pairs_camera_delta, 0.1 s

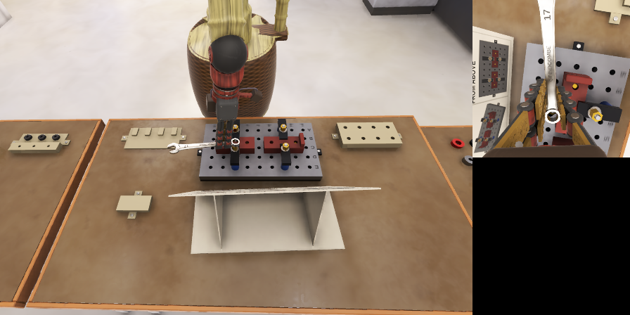R -41 -53 757, -9 62 78, -17 -78 60, 15. Base. Camera 709, -4 -59 -81

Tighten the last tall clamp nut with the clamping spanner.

position x=+1 y=+4 z=+5 rotation rx=+0.0 ry=-0.1 rz=+0.1 grip=-15 | base forward=+0 left=+0 turn_left=+0.0
